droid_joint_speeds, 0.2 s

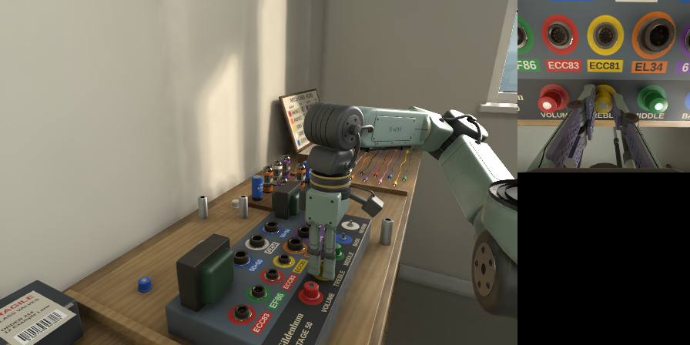R joints 79 103 -62 139 -60 98 -115, 500 -27 93, 0 0 -100, 1 -100 0, 21. Torso joints 607. Base. Camera 367 463 432, 45 -83 -32, -88 -47 -1

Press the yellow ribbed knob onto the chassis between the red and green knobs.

[-0.01, 0.00, -0.01, 0.00, 0.00, 0.00, 0.00, 0.71, 0.000, 0.000, 0.000, 0.00]
